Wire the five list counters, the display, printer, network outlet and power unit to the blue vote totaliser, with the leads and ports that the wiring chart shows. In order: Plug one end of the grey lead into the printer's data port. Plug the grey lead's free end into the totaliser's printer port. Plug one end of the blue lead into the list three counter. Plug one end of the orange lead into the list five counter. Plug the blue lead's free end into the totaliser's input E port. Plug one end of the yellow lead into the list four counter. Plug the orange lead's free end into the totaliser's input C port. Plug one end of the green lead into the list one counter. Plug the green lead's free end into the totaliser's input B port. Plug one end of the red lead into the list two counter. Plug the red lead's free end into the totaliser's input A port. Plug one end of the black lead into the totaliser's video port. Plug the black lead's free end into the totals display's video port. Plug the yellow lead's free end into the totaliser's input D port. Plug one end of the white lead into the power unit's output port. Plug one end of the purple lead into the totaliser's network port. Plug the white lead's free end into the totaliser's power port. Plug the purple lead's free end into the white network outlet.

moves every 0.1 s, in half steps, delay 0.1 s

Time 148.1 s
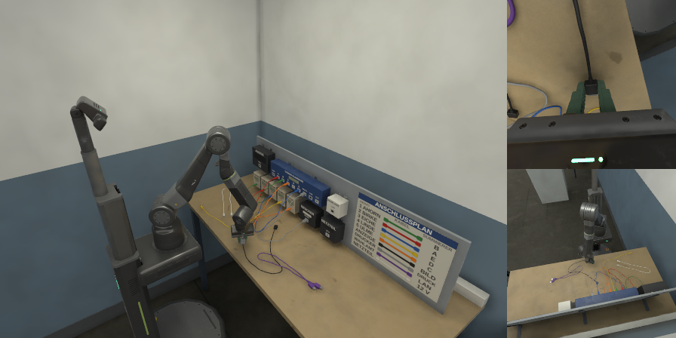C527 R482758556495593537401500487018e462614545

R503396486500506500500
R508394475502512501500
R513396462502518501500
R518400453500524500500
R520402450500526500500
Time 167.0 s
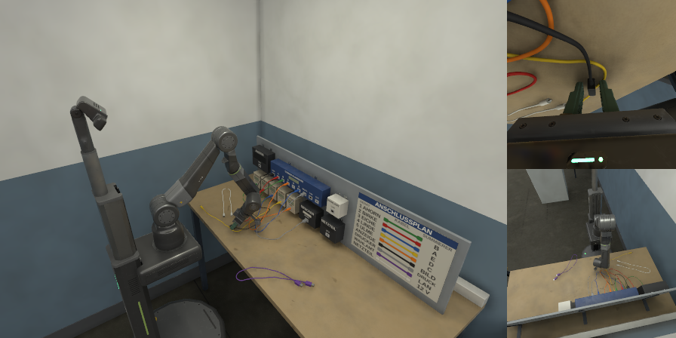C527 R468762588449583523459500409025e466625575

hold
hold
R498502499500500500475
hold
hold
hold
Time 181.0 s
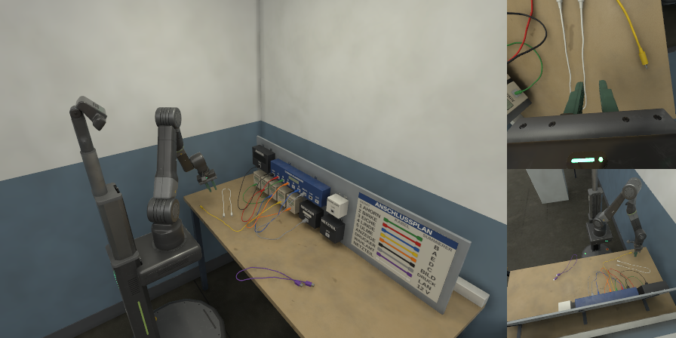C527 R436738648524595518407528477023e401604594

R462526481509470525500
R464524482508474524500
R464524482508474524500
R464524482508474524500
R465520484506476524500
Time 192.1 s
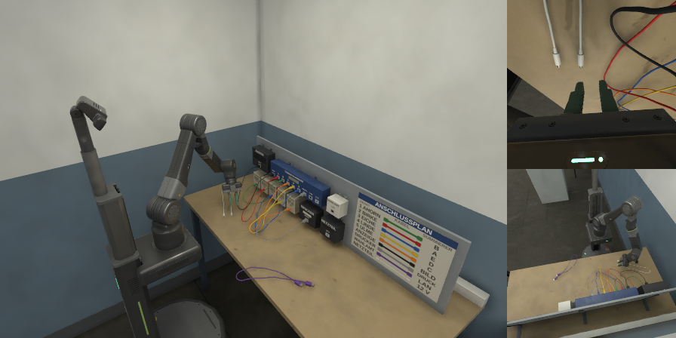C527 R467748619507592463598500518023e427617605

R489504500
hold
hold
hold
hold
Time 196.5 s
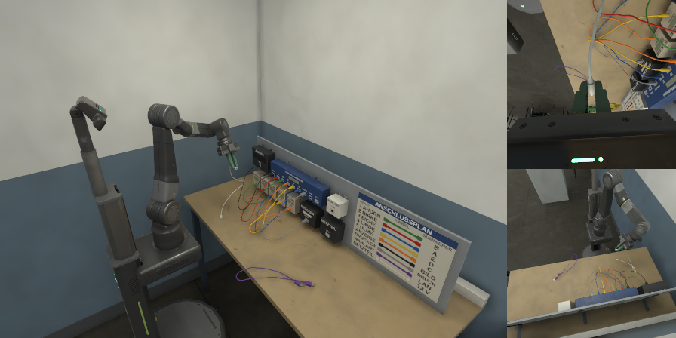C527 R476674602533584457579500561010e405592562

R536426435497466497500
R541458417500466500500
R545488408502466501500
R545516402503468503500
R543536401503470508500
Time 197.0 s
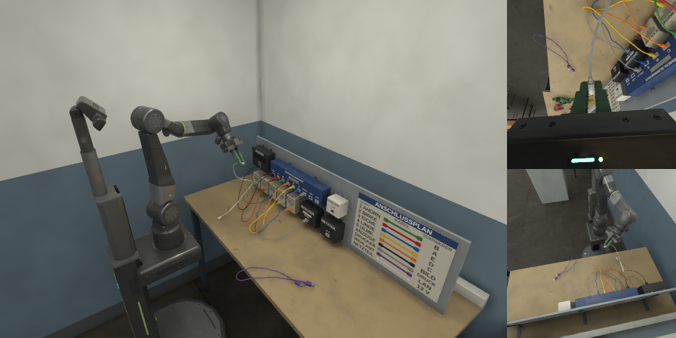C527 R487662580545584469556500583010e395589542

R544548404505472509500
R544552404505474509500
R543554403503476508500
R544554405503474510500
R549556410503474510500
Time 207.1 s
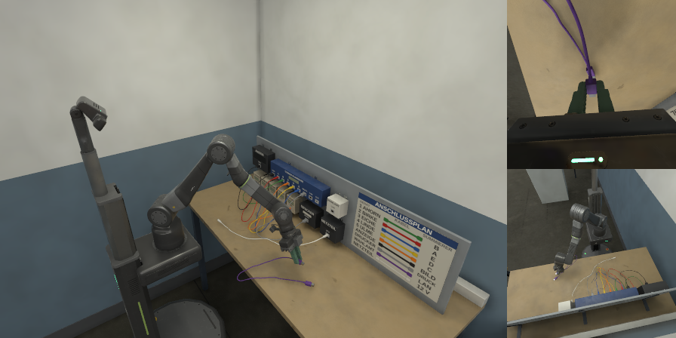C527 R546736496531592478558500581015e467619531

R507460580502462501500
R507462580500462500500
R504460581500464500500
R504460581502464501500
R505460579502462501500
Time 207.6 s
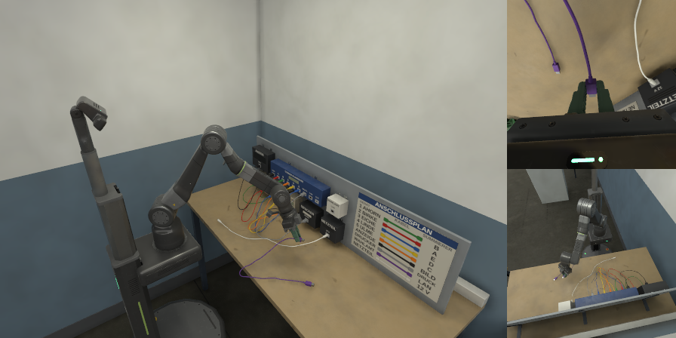C527 R548725518536593490526501597016e459612540

R507460580500462500500
R506460582500462500500
R504460581502464501500
R505460579502464501500
R505460579500462500500
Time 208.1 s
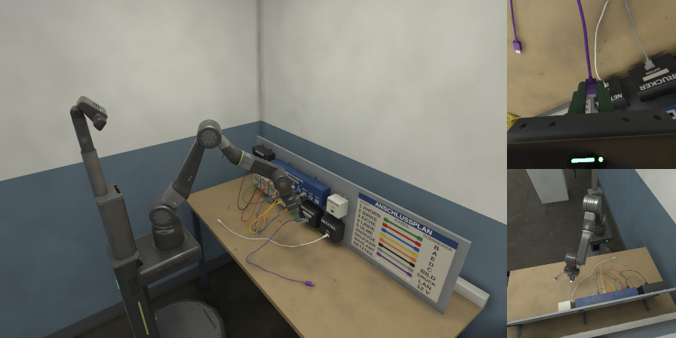C527 R551715540536593503490500599016e454608546

R505460579500462500500
R504460581502464501500
R506464582502464501500
R512474578500464500500
R522502569500474500500
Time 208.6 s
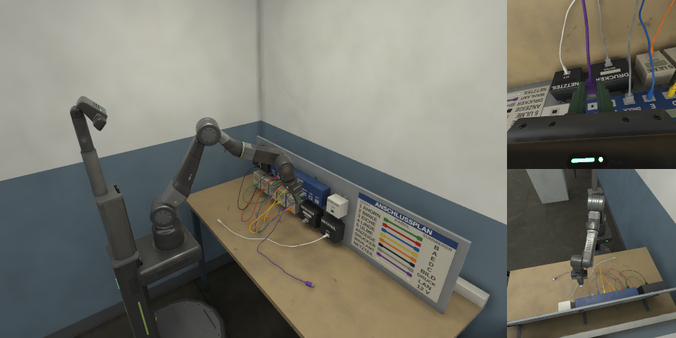C527 R554705563532593516456500590016e452607552

R532532556500484500500
R531540536
R521530519503498499500
R508514507
hold
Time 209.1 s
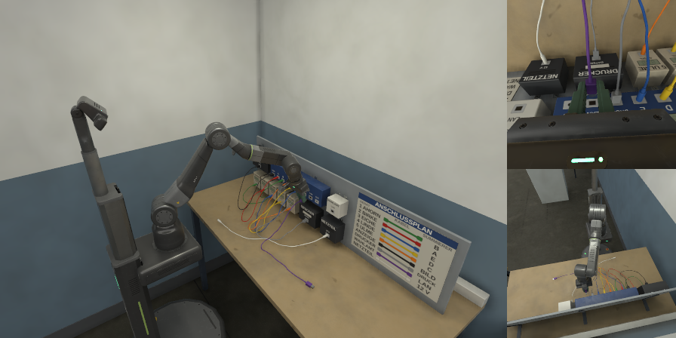C527 R562712574530593520446500584016e461614558

hold
hold
R509496506501500498500
R519496512
R521496513501498496500
R521496513
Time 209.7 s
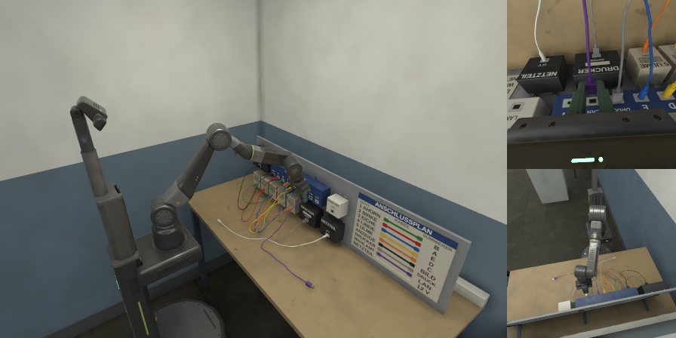C527 R564712575531593520446500584016e463616558

R519496512
R516498513
R518496514
R518496514
R515498512
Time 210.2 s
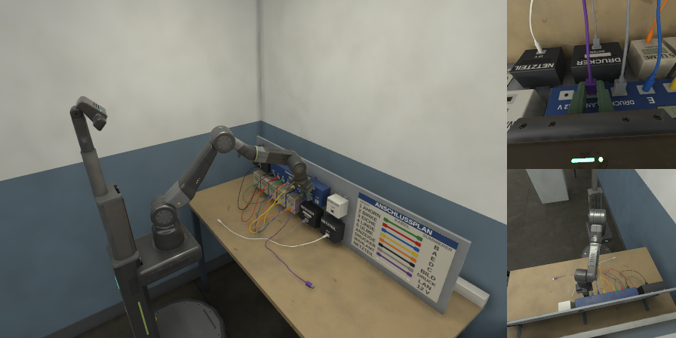C527 R569712578531593520445500584015e466620560

R510498508
hold
hold
R501498503
R494498498
hold
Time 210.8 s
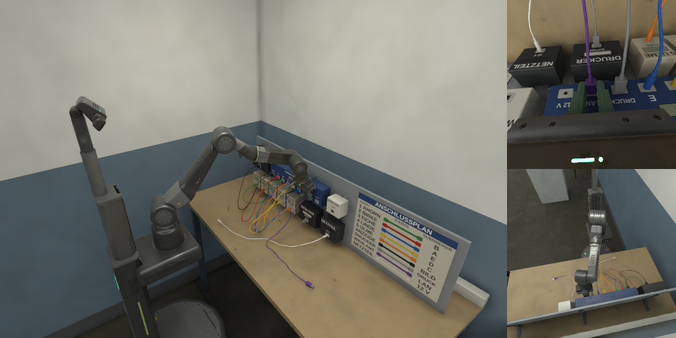C527 R570712578531593520446500584015e467620560

R494496498
hold
hold
R494496500500500500511
hold
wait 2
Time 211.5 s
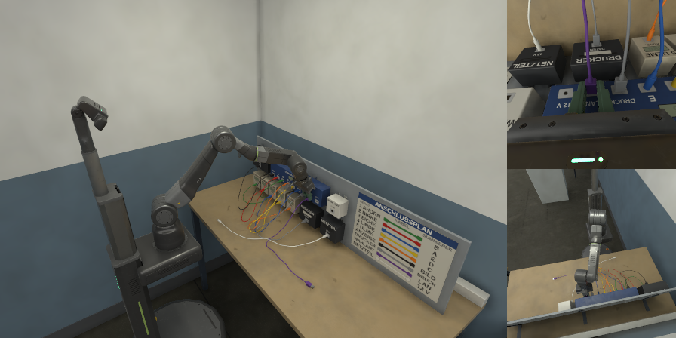C527 R570712578532592521446500584015e466619560

hold
hold
R494490498
R488474493
R468460488500496500500
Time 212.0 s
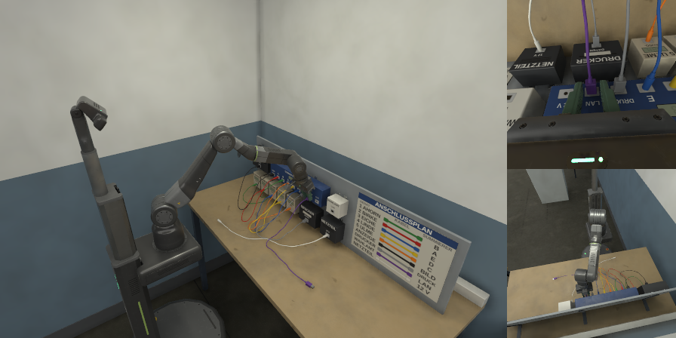C527 R569711578532592521445500584026e465619560

R441456485500490500500
R421472493500482500500
R411504508500472500500
R408530520500466500500
R409536522500464500500
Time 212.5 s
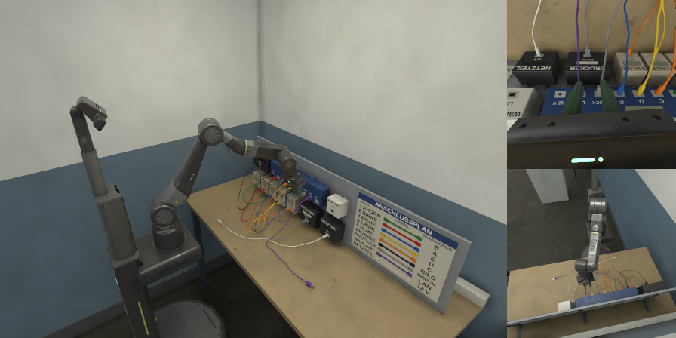C527 R553705577529592525434500575026e453608556

R408536522499462502500
R408536522499464502500
R410536520500464500500
R408536520500464500500
R408534522499464502500
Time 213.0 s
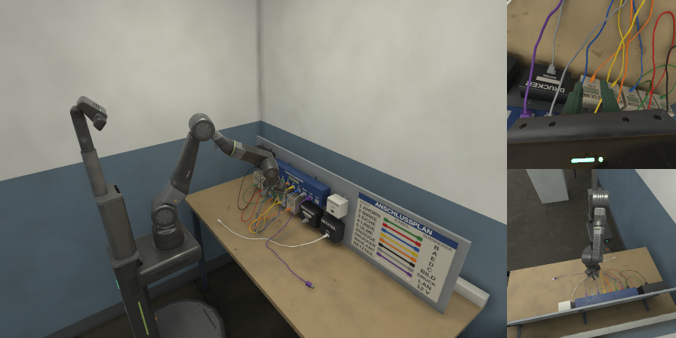C527 R528716583519592533412500548026e444603556

R408534522499464502500
R408536520500464500500
R408536520500464500500
R408536520499464502500
R410536520499464502500
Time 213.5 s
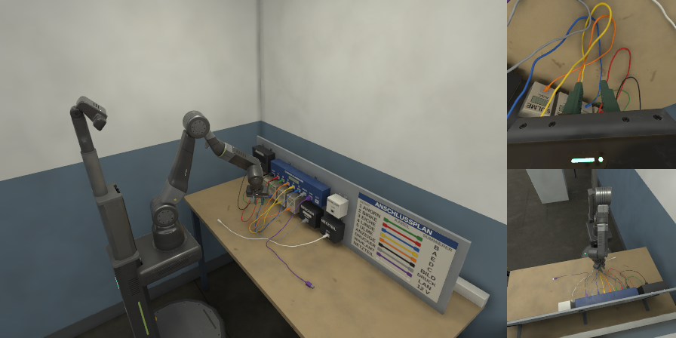C527 R503726590506593537401501515026e439601559

R410536520500464500500
R408536520500464500500
R408534520500464500500
R408534520500464500500
R410536520499464502500
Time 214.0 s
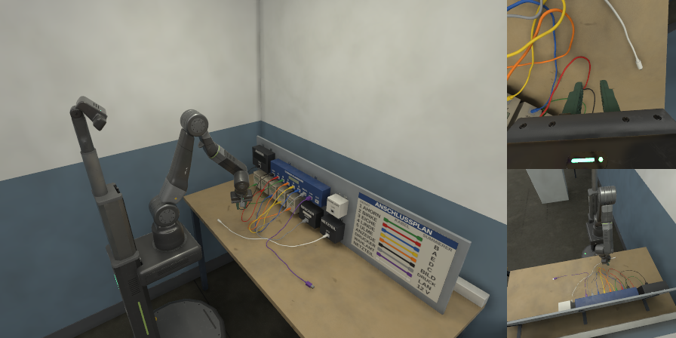C527 R479736596493593537402501480026e436601564

R410536520499464502500
R414534517500464500500
R418532517500468500500
R432526514500474500500
R453518510502480501500
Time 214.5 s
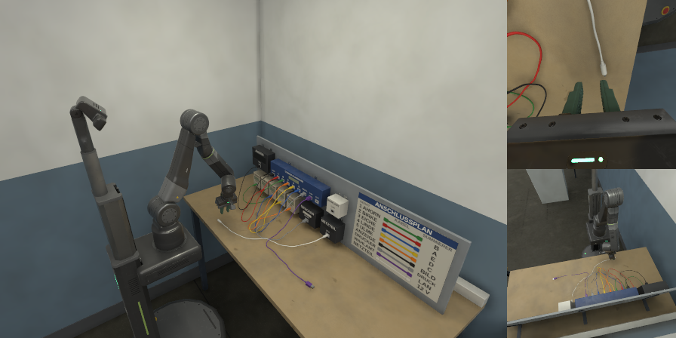C527 R453747603481593531415500447026e434604576

R473510504502490501500
R489504500499496502500
hold
hold
hold
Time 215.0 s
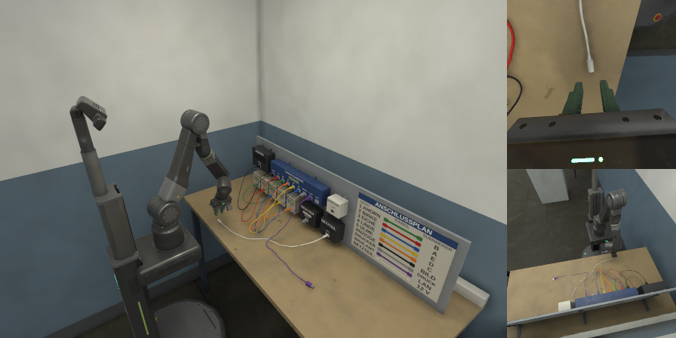C527 R448749604478593530420500440026e435605579

hold
R501498498
hold
hold
R499500497
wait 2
R498516499
R499534497503498499500
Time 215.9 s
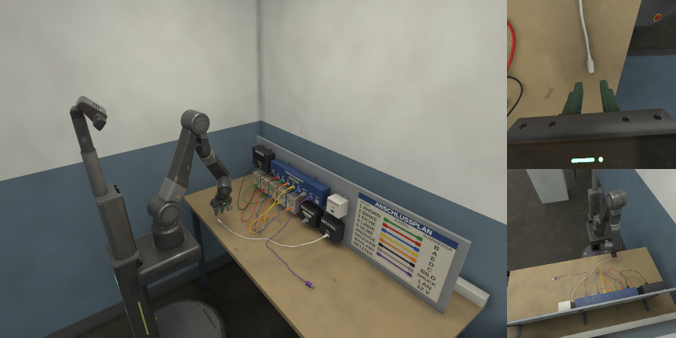C527 R448749604478593530420500441026e435605578

R499544497503496499500
R499546497500496500500
R499540497
R499530497
R498516499
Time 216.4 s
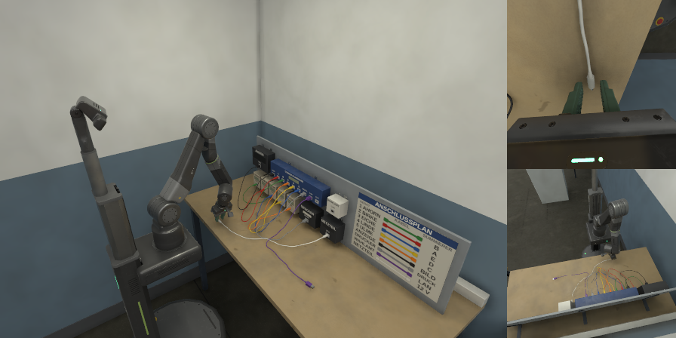C527 R448761603477593530421500439026e445613585

hold
hold
hold
R499498497500500500473
hold
hold
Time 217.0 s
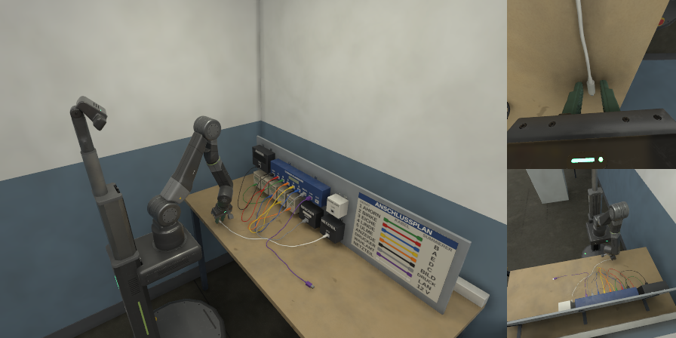C527 R448763603477593530421500439026e446615587

hold
hold
hold
R498490499
R498472499
R501446498
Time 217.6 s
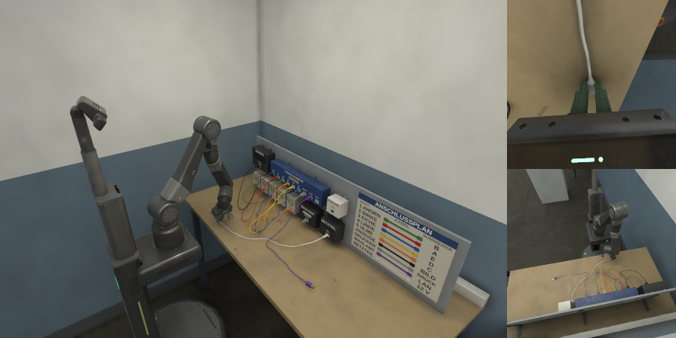C527 R448762603477593530421500439010e446615586

R504422495500502500500
R519410490500510500500
R543410483500520500500
R565426476500526500500
R578450471500532500500
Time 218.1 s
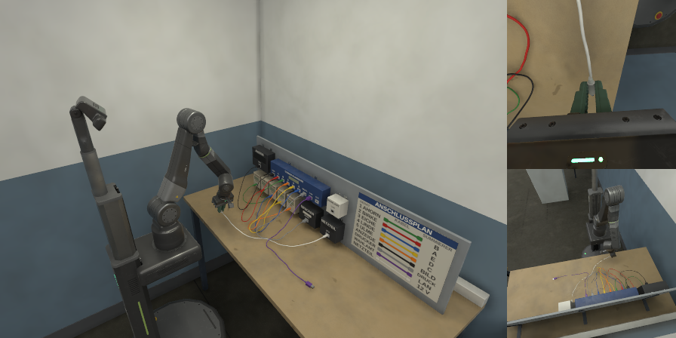C527 R453741601480593532416500445010e430601571

R585468469500536500500
R587472470500536500500
R585472469500536500500
R585470471500536500500
R585470471500534500500
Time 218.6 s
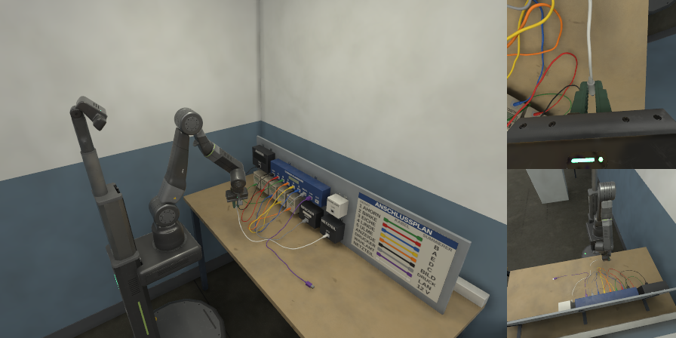C527 R476731592490592537403500475010e431598560

R585472469501534498500
R583472468501536498500
R583470468500536500500
R583470468498536499500
R583470470498536499500
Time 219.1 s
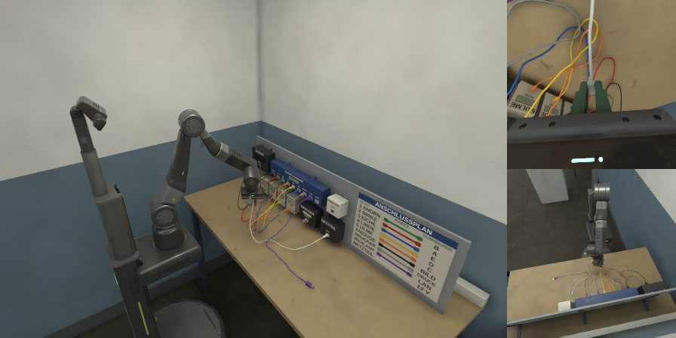C527 R503722582504592538401499513010e437599554

R583470470501536498500
R585472469501536498500
R585470469501536498500
R583470470500534500500
R583470470500534500500
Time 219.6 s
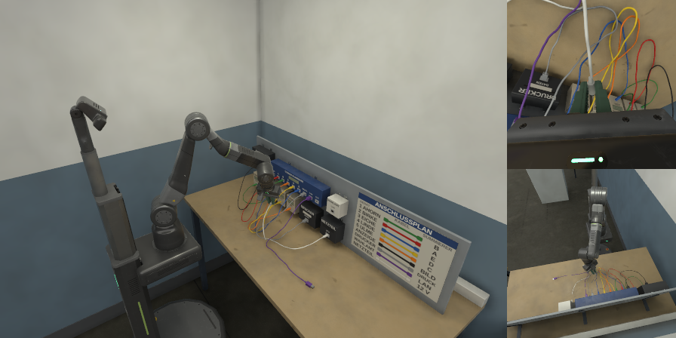C527 R524714574516592535410500543010e442601552

R583470468499536497500
R583470468499536497500
R583468470500536500500
R582474472500536500500
R585480475501534498500
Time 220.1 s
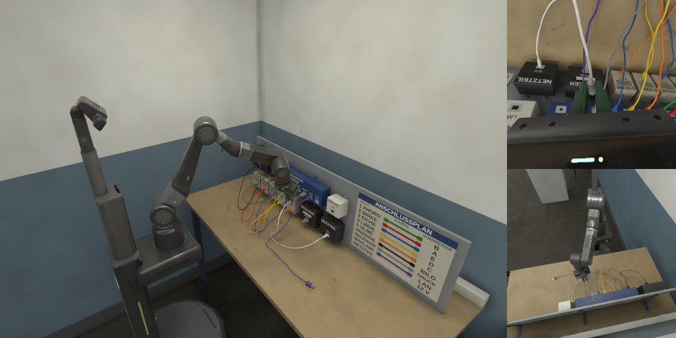C527 R548706565526593527429499571010e451606551

R579498486501528498500
R566526502499518497500
R548540515499508497500
R528534515
R513520510
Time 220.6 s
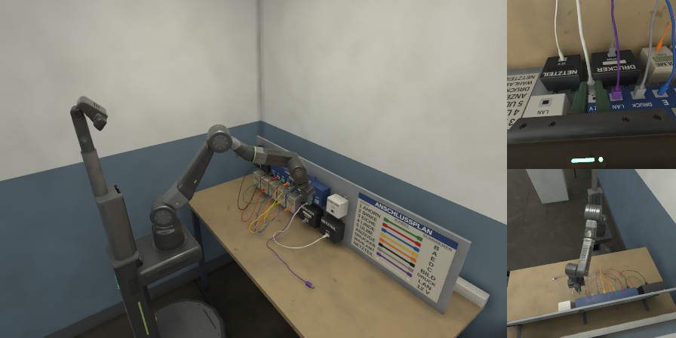C527 R568710563532592521446500584010e464616552

R502506505
hold
hold
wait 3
R495498502
hold
